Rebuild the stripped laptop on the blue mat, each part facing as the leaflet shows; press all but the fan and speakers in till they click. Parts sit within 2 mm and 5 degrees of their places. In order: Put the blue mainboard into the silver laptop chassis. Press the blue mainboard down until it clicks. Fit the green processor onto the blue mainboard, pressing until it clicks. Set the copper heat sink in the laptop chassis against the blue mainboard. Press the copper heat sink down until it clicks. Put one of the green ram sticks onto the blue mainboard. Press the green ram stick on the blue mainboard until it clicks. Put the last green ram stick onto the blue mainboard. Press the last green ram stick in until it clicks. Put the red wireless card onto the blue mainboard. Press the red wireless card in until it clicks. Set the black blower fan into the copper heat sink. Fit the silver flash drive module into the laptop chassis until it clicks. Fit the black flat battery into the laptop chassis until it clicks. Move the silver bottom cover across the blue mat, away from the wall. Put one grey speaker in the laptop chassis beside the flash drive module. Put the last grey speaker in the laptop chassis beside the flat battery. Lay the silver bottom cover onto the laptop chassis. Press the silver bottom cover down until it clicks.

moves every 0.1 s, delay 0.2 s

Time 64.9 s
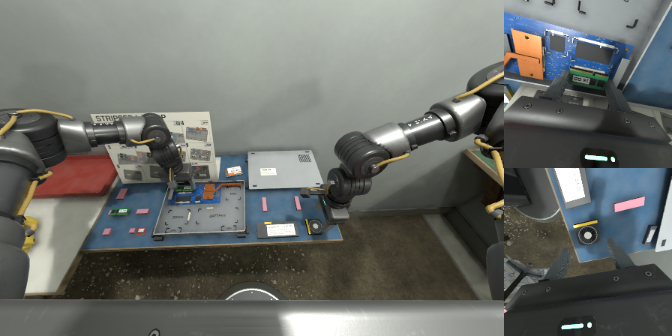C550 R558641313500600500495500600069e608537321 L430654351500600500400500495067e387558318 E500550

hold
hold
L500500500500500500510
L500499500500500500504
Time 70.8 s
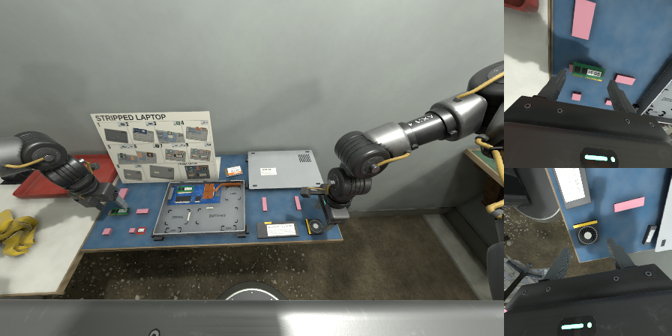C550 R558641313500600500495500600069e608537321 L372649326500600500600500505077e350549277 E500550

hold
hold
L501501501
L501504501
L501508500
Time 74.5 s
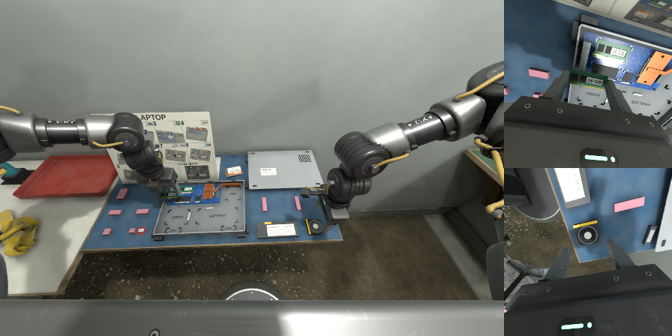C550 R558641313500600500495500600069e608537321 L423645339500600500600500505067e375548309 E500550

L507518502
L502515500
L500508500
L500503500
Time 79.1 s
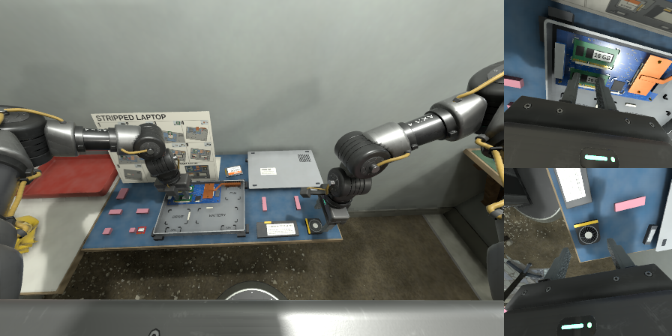C550 R558641313500600501495499600069e608537322 L430655341500600500600500505030e384555316 E500550

L500494500
L500487500500501500500
L499477498500503500500
L496472494500506500500
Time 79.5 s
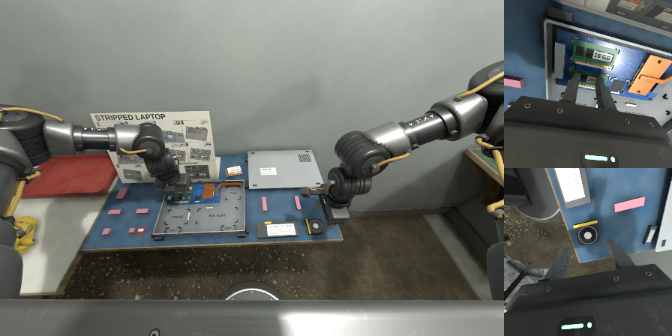C550 R558641313500600500495500600069e608537320 L430654340500600500600500505030e384554315 E500550

L489477489500515500500e485482490
L482488482500526500497e481486486
L474496474500537500500e475490480
L469499469500544500500
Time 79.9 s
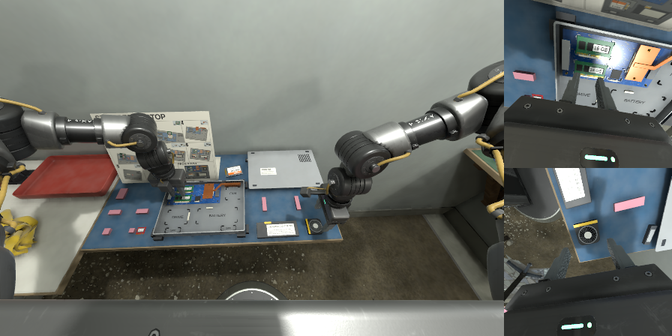C550 R558641313500600500495500600069e608537321 L428645338500600500600500495030e380549313 E500550

L466500466500548500500
L466500465500550500496
L467500465500550500500
L468501466499549500500e469498463
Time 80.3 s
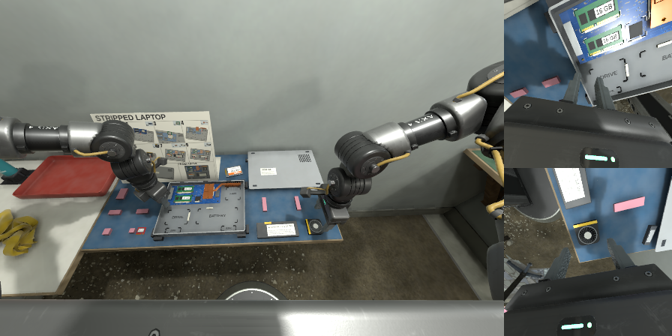C550 R558641313500600500495500600069e608537321 L417644327500600500582500442027e369546304 E500550

L471502470499544500500
L476504476500536500500
L484511484500524500500
L491517490500514500500
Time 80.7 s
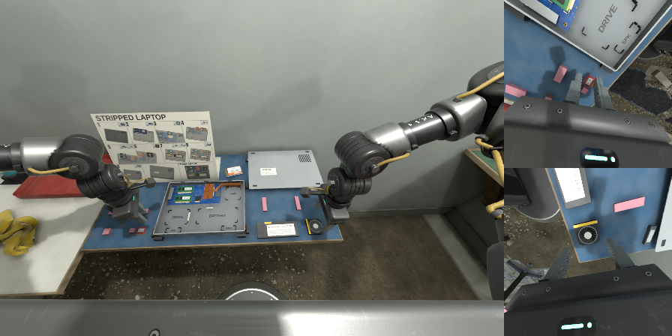C550 R558641313500600500495500600069e608537321 L405645314501600500530500404023e357546289 E500550

Re501500500 L496519496e498515498
L499514499e499513500
Re500501500 L500508500e500509500
L500502500500500500500
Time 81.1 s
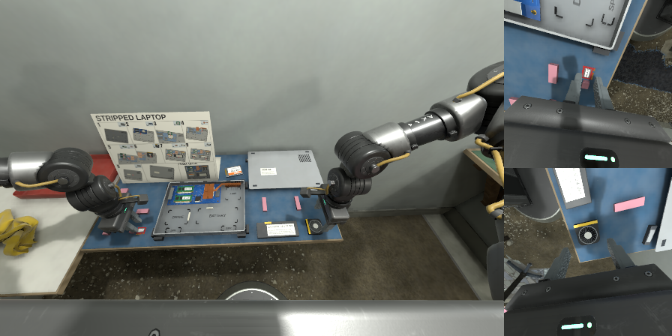C550 R558641313500600500495500600069e608537321 L400650309501600500506500400023e354550284 E500550

hold
L500501500
hold
L500501501
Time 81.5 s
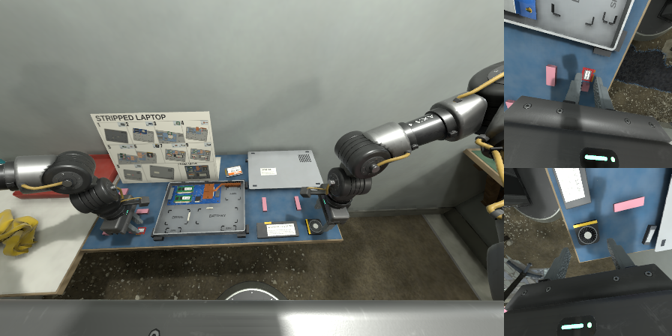C550 R558641313500600500495500600069e608537321 L400652309500600500506500400023e353552284 E500550

L500502500
L501506500
L501510500
L500514500
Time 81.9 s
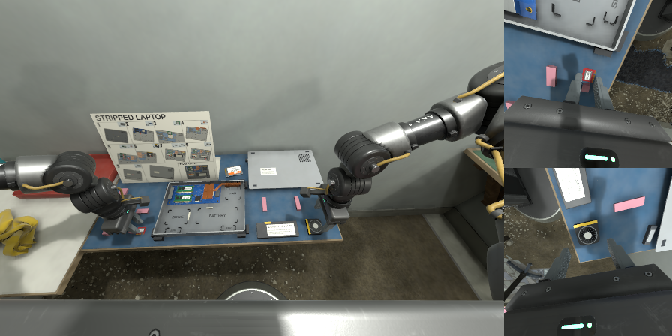C550 R558641313500600500495500600069e608537321 L400653309500600500506500400023e354552284 E500550

L500515500
L501513500
L501509500
hold
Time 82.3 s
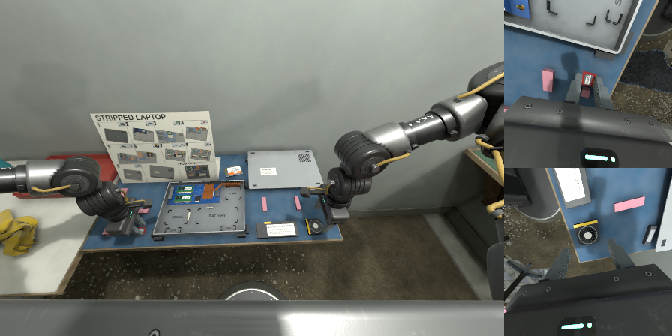C550 R558641313500600500495500600069e608537321 L400657309500600500506500400023e354555285 E500550

L500502500500499501500
L500501500500499500485
L500501500500500500500
hold
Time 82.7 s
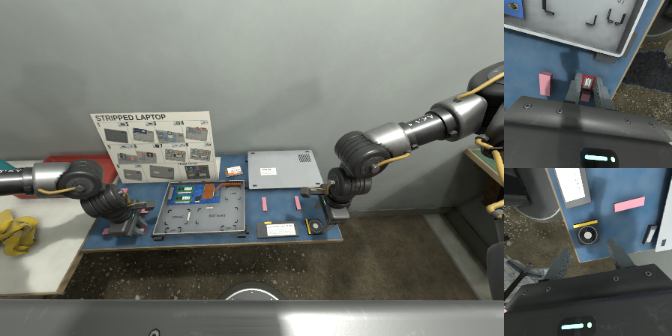C550 R558641313500600500495500600069e608537321 L400660309500600500507500400023e355556286 E500550

hold
hold
hold
hold
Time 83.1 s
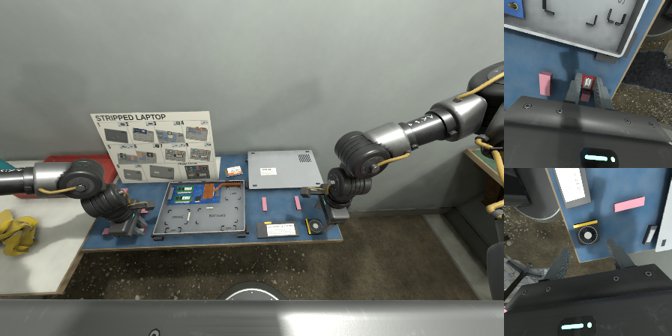C550 R558641313500600500495500600069e608537321 L400660309500600500507500400023e355556286 E500550

hold
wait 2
L500496500
L500488500
L501475500
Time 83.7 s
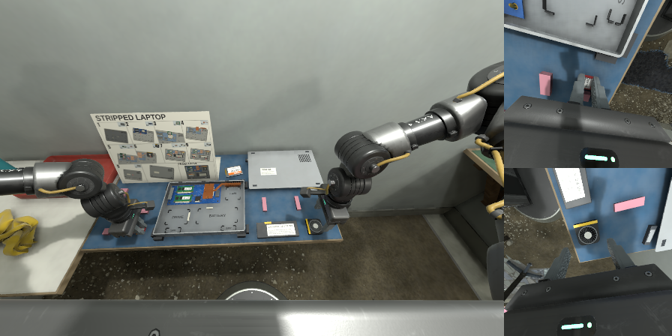C550 R558641313500600500495500600069e608537321 L400660309500600500507500400014e355556286 E500550

L503467502
L512468507
L522475514
L535486524e527487539
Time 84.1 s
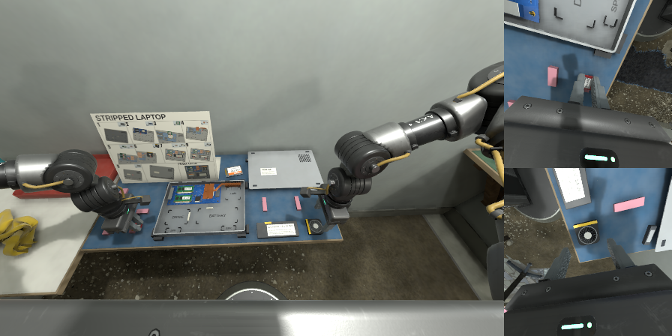C550 R558641313500600500495500600069e608537321 L401650310500600500507500400014e354552284 E500550

L545494531
L551500535500501500500
L554500536
L554500535
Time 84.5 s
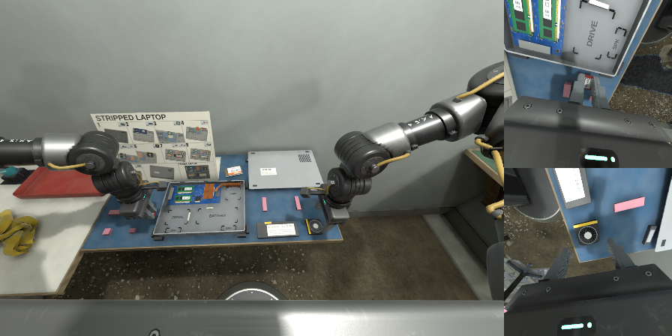C550 R558641313500600500495500600069e608537321 L415645320500600500507500400014e363548297 E500550

L553499535
L548500532
L541502527501501500500
L529508519
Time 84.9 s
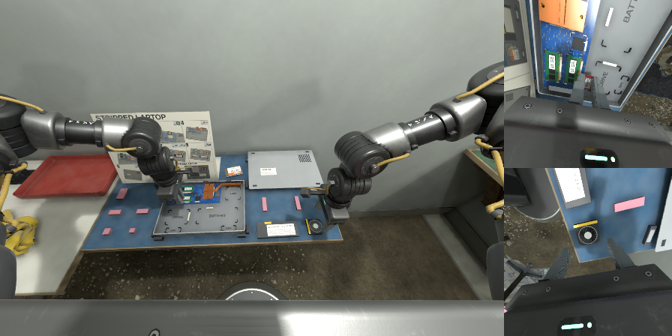C550 R558641313500600500495500600069e608537321 L436645334500600500506500400014e383548315 E500550

L517515511e520509510
L506517504e509510504
L501515501e504509502
L500508500e502505501
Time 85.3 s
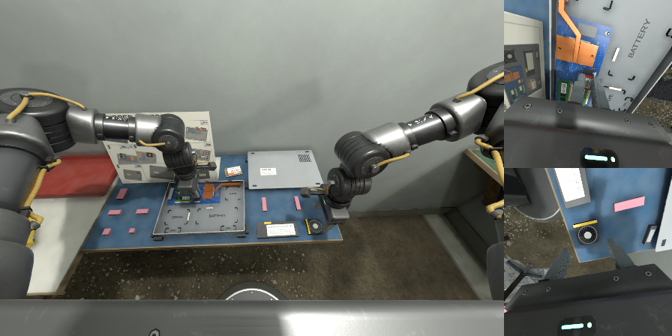C550 R558641313500600500495500600069e608537321 L446649341500600500505500400014e395551322 E500550

L500503500
hold
hold
hold
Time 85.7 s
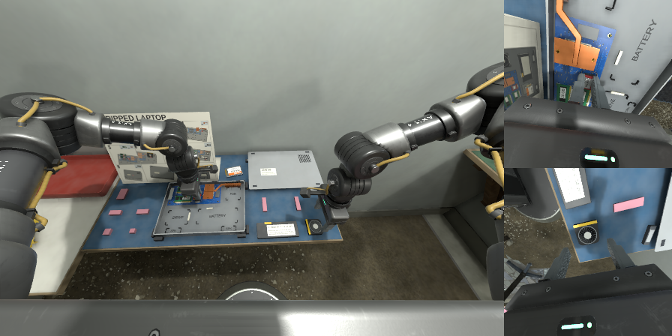C550 R558641313500600500495500600069e608537321 L447652341500600501505501400014e397553323 E500550

L499502500
L500505500499500500500
L500506499
L500505500
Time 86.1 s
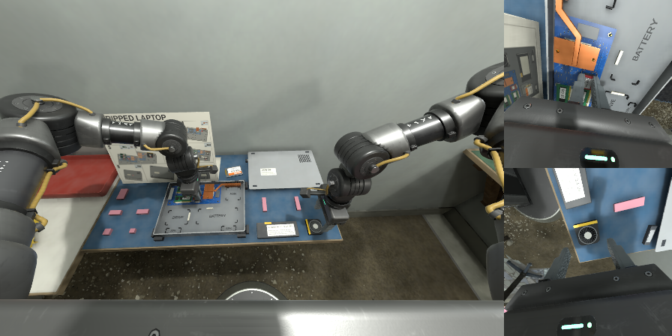C550 R558641313500600500495500600069e608538321 L446653341500600501505501400014e397553323 E500550

L500505500
L500505500
L500504500
hold
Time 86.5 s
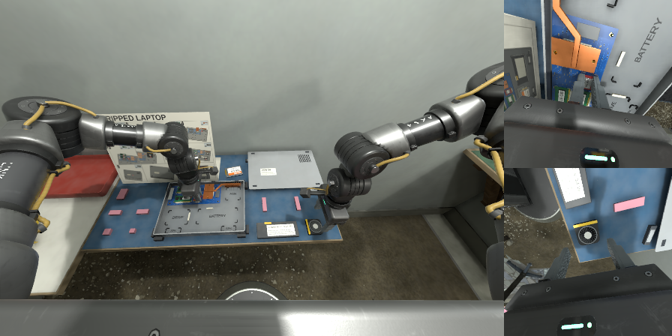C550 R558641313500600500495500600069e608538321 L446655341500600500505500400014e397555323 E500550

L500501500
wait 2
L500501500500500499510
L500500500500500499505
L499498500
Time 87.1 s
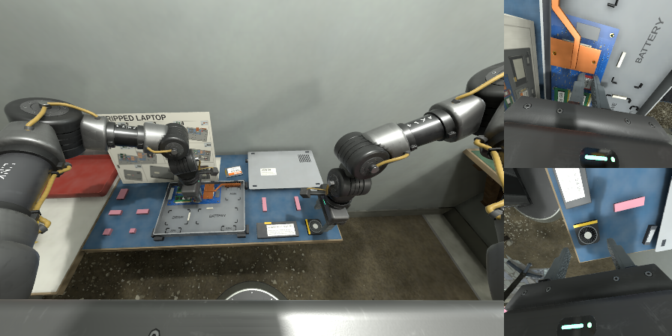C550 R558641313500600500495500600069e608538321 L447656341500600500505500400014e397556323 E500550

L500496500
L500494500
L500494499
L500496499
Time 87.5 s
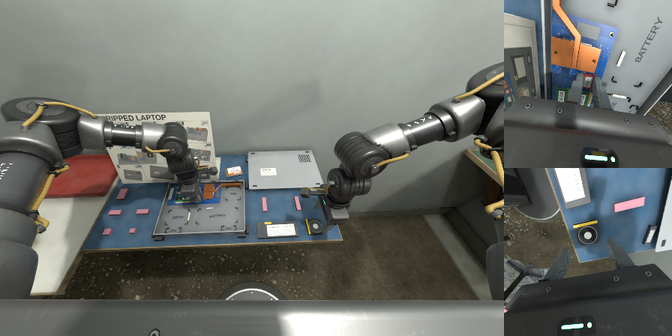C550 R558641313500600500495500600069e608538321 L446655341501600500505500400019e397555323 E500550

L500498500
hold
L500500500500500500488
hold
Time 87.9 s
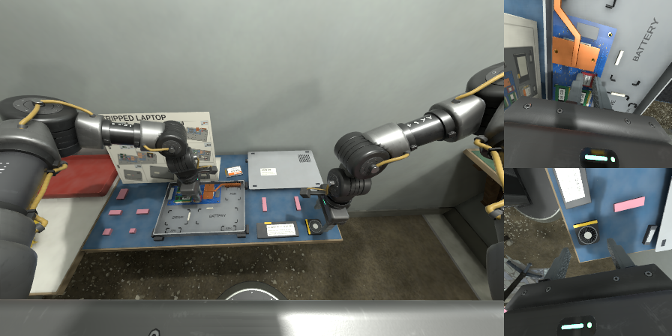C550 R558641313500600500495500600069e608538321 L446653341501600500505500400019e396554323 E500550

hold
hold
hold
L499501500
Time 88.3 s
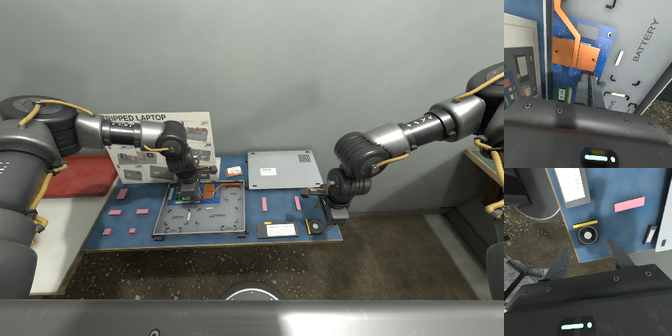C550 R558641313500600500495500600069e608538321 L446653341501600500505500400004e396554323 E500550

L499502500
L498505500
L498507500
L497508500
L497508500
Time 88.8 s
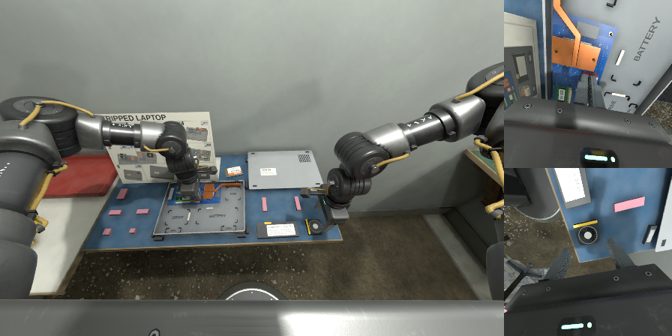C550 R558641313500600500495500600069e608538321 L446654341501600500505500400004e396555322 E500550

L496509500
L496510500
hold
hold
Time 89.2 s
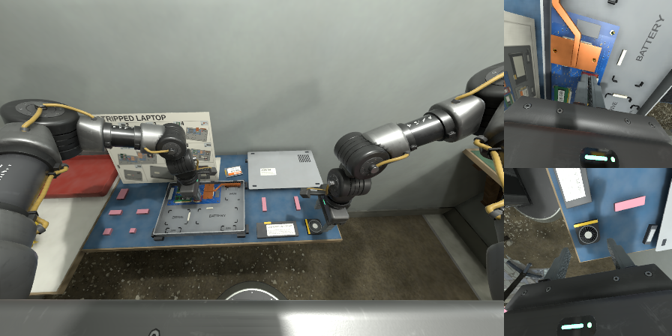C550 R558641313500600501495499600069e608538322 L445656342501600500505500400004e395556323 E500550

L496505500
R499502501 L496500500
R499510501 L496494500
R499520500e502522502 L497487500500500501505
R500526499 L497478500500499501500
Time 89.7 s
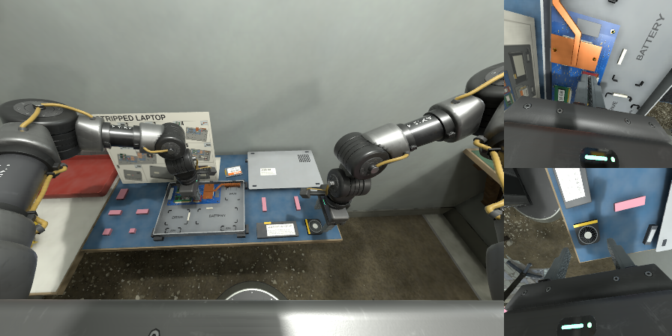C550 R558642313500600500495500600069e608538321 L445655341501600500505500400004e395556322 E500550

R501526499 L493472501500498500517
R500517499 L481476504500495500500
L467484507500493500522
R499500500 L452491509499490500500
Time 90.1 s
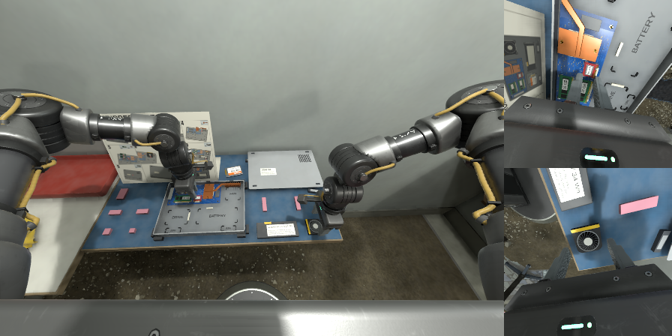C550 R558651313500600500495500600069e608547322 L442646341501600500507500400021e393551321 E500550

L444494511500488500525e466491478
L443495511500487500500e468494477
L450495511500488500509e474495480
L463497507499491500500
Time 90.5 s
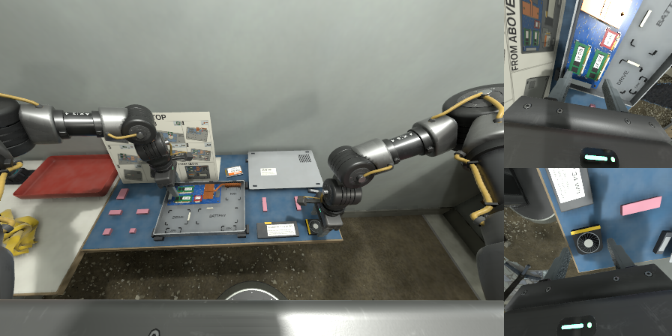C550 R559652313500600500495500600069e608549322 L424643345500600500521500402060e382547314 E500550

L476497505500495500500
L489499502
L496499501501499501500
hold
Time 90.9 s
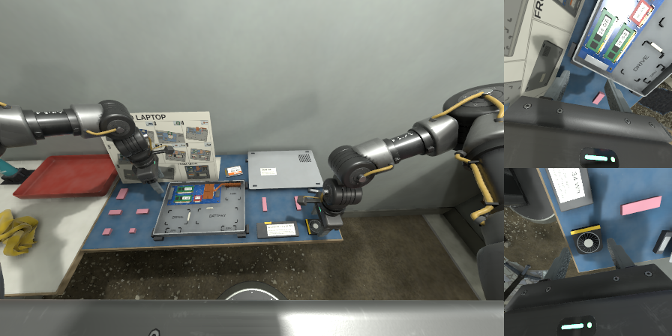C550 R558652313500600500495500600069e608548322 L410641347501600499531499405066e374545308 E500550

hold
hold
R499502500
R499504500
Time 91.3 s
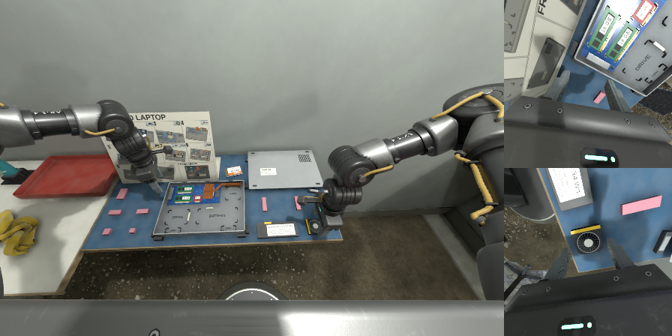C550 R558652313500600500495500600069e608548322 L410641348500600500532500405066e373545307 E500550

R499508500499501500500
R500512500
R500514500
R499514500
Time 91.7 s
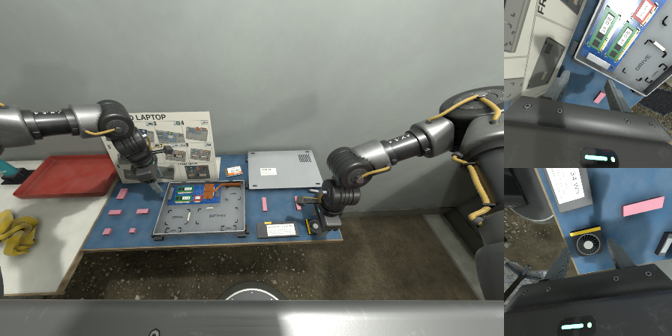C550 R558654313500600500496500600069e608549322 L410641348500600500532500405066e373545307 E500550

R499510500
R499507500e502510499
Re504508498
hold
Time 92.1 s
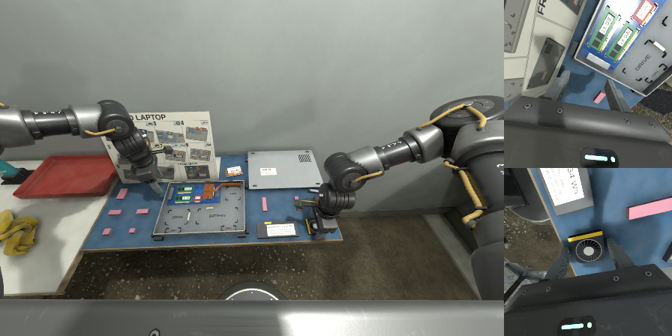C550 R558659313500600499496501600069e607554322 L410641348500600500532500405066e373545307 E500550

hold
hold
R500500500500500500474
hold
hold
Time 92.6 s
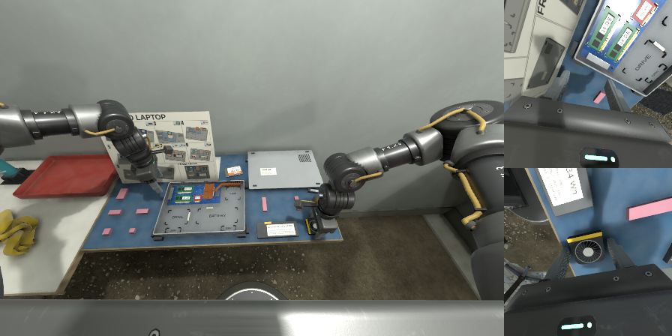C550 R558659313500600499496501600069e608556322 L410641348500600500532500405066e373545307 E500550

hold
hold
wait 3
R500493499
R500485499
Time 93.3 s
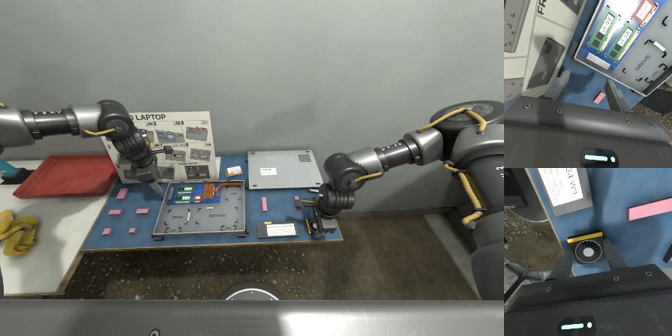C550 R558659313500600499496501600055e608556322 L410641348500600500532500405066e373545307 E500550

R499473501500501500500
R495466502500503500500
R484469507500509500500
R472478512500516500500e470479512
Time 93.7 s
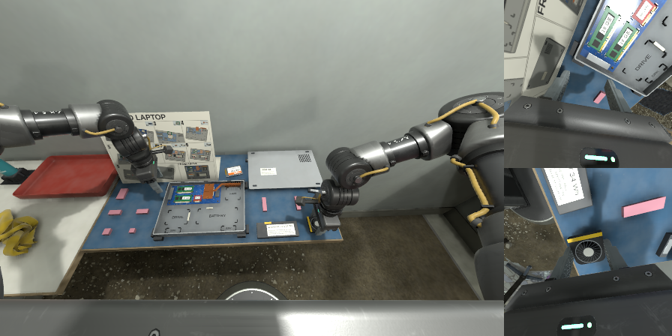C550 R557652313500600500497500600055e609552322 L410641348500600500532500405066e373545307 E500550

R457489519500525499500
R447496525500531500500
R440500527500534500500
R439500527500535500500
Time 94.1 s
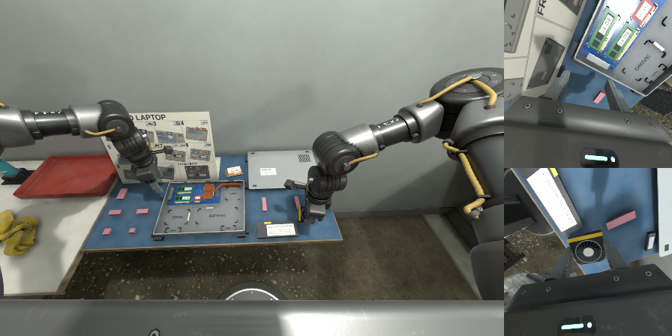C550 R545644319500600500522500597055e599543326 L410641348500600500532500405066e373545308 E500550

R438499527501535500500
R439500527501535500500
R439500528501536500500
R438500528501536501500
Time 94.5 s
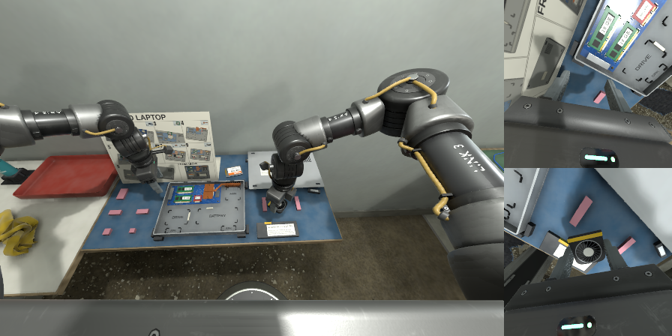C550 R521645329501600499565500576055e576546331 L410641348500600500532500405066e373545307 E500550

R438499528501536501500
R440499528501535500500
R448501524501530500500
R457504520501525500500
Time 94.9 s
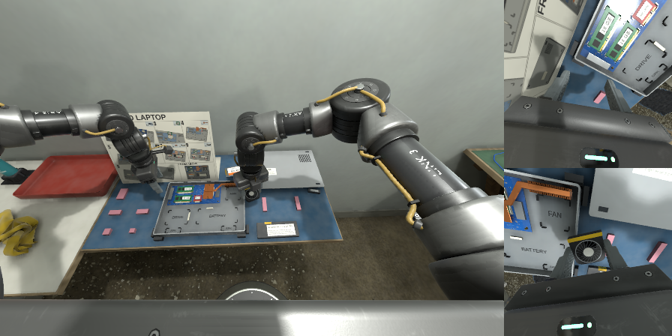C550 R496644340500600499593500537055e554550331 L410641348500600500532500405066e373545307 E500550

R472512514502517500500
R485519508501509500500
R495520504501503501500
R500515502
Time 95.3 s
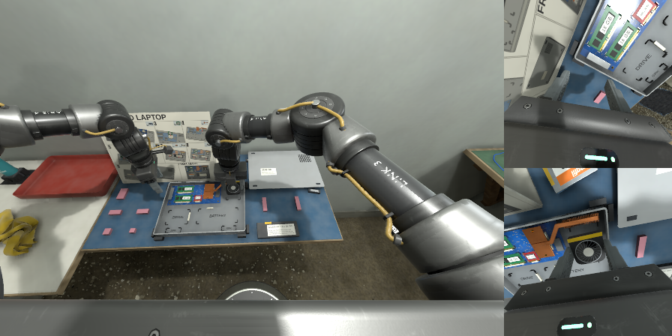C550 R481647347501600500600499506055e534555326 L410641348500600500532500405066e374545307 E500550

R501508501
hold
hold
hold
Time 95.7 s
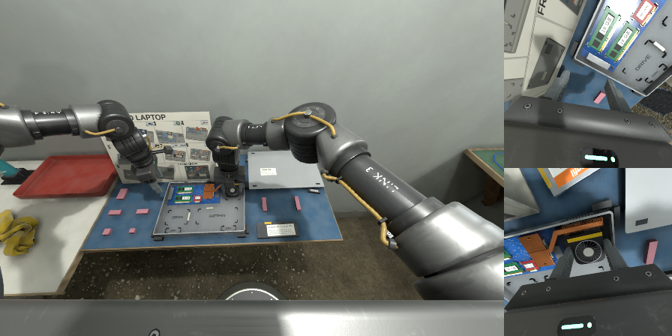C550 R480653348500600500600500505055e532560325 L410641348500600500532500405066e373545307 E500550

hold
R501502499
R501505499500501499500
R501507499
R501507499
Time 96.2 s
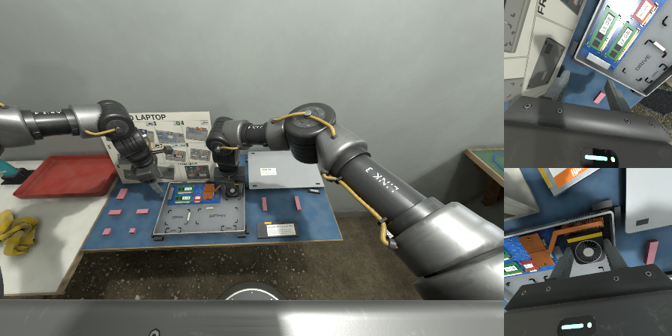C550 R480653347500600500600500505055e532560325 L410641348500600500532500405066e373545307 E500550

R501506499
R501505500
R500504500
R500503500
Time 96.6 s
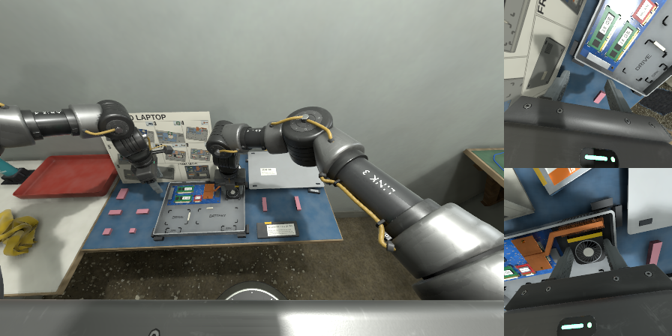C550 R481656347501600500600499504055e531562325 L410641348500600500532500405066e373545307 E500550

R500502500
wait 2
R500500500500500500510
R500499500500500500506 L501500500
R500493500 L507500500
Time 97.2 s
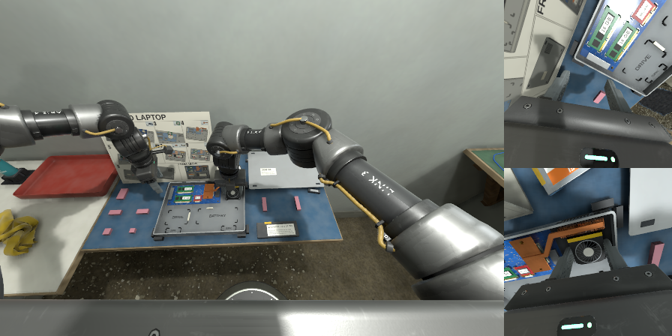C550 R480657347500600500600500504055e531563324 L410641348500600500532500405066e373545308 E500550

R501485500 L516501501
R504474500e507479505 L532501503500501500500
R509469500 L546502505500502500500
R520474500 L559502507500502500500
